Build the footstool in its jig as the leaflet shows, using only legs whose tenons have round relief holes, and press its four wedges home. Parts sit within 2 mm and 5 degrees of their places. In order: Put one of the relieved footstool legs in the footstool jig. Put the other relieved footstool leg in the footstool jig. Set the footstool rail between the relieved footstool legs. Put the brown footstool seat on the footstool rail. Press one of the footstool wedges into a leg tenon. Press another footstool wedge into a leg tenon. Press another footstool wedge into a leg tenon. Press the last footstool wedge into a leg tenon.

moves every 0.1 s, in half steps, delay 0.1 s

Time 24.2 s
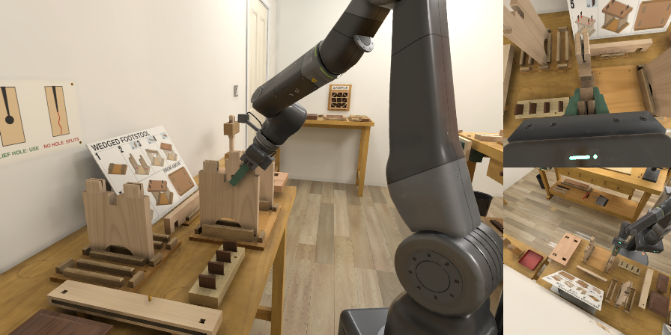C516 R487569450442580515525500597022e554462376

R502518498
R502508498
hold
hold
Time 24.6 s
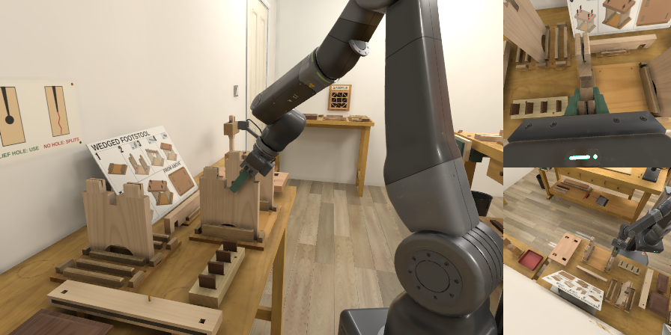C516 R487572450442580515525500597022e553463379

R500500498500500500528
hold
hold
hold
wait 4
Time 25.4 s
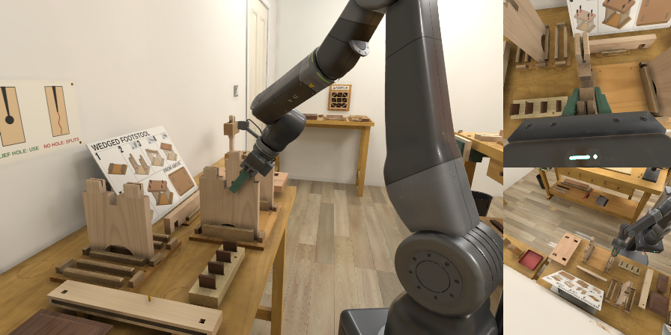C516 R487572450442580515525500597038e552463379

hold
hold
R500488498502498500500
R496468497506494499500
R492446498513490496500
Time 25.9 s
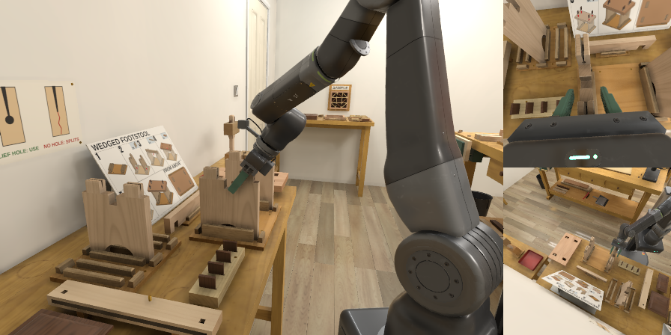C516 R487571450442580515524499597050e553463378

R481428502520484494500
R472422507524480491496
R465432513525478489500
R462446517525478489500
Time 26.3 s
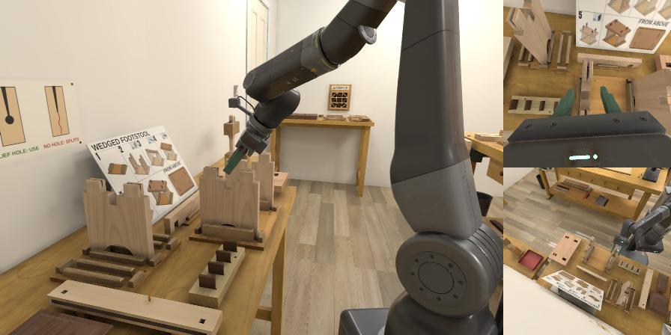C516 R482554452445581520508481598050e556460371

R463462523525480487500
R464472526525480485500
R464482528525480485500
R466490528526482483500
